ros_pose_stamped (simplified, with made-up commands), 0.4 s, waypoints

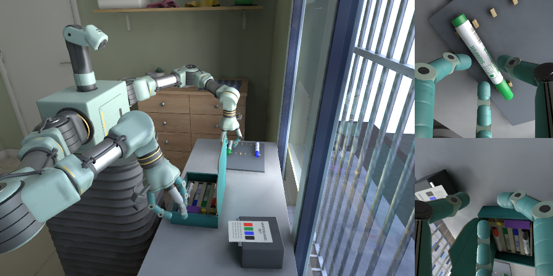R 408 -302 159, 34 0 -94, -66 71 -24, 39, tips 0 -28 146, 24 14 146, -24 14 146. L 491 329 32, 0 0 -100, 100 -3 0, 37, tips 0 26 147, 23 -13 146, -23 -13 147. Base. Camera 573 -820 626, -14 89 -44, 99 15 -2
right_pose: {position: {x: 0.4077, y: -0.3019, z: 0.1588}, orientation: {x: -0.376, y: 0.910, z: -0.067, w: 0.161}}
right_gripper: {position: 0.0392}
right_thumb: {thumb_x: 0.0000, thumb_y: -0.0282, thumb_z: 0.1465}
right_index: {index_x: 0.0237, index_y: 0.0137, index_z: 0.1463}
right_middle: {middle_x: -0.0237, middle_y: 0.0137, middle_z: 0.1463}
left_pose: {position: {x: 0.4906, y: 0.3289, z: 0.0317}, orientation: {x: -0.717, y: -0.697, z: 0.001, w: 0.002}}
left_gripper: {position: 0.0368}
left_thumb: {thumb_x: 0.0000, thumb_y: 0.0265, thumb_z: 0.1466}
left_index: {index_x: 0.0232, index_y: -0.0128, index_z: 0.1462}
left_middle: {middle_x: -0.0227, middle_y: -0.0132, middle_z: 0.1465}
base: {forward: 0.0000, left: 0.0000, turn_left: 0.000}

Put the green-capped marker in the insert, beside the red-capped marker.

right_pose: {position: {x: 0.4077, y: -0.3018, z: 0.1589}, orientation: {x: -0.376, y: 0.910, z: -0.067, w: 0.162}}
right_gripper: {position: 0.0396}
right_thumb: {thumb_x: 0.0000, thumb_y: -0.0280, thumb_z: 0.1460}
right_index: {index_x: 0.0240, index_y: 0.0138, index_z: 0.1464}
right_middle: {middle_x: -0.0240, middle_y: 0.0138, middle_z: 0.1464}
left_pose: {position: {x: 0.4908, y: 0.3289, z: 0.0249}, orientation: {x: -0.717, y: -0.697, z: 0.000, w: 0.002}}
left_gripper: {position: 0.0358}
left_thumb: {thumb_x: 0.0000, thumb_y: 0.0245, thumb_z: 0.1466}
left_index: {index_x: 0.0218, index_y: -0.0123, index_z: 0.1462}
left_middle: {middle_x: -0.0212, middle_y: -0.0121, middle_z: 0.1465}
base: {forward: -0.0001, left: 0.0000, turn_left: 0.000}
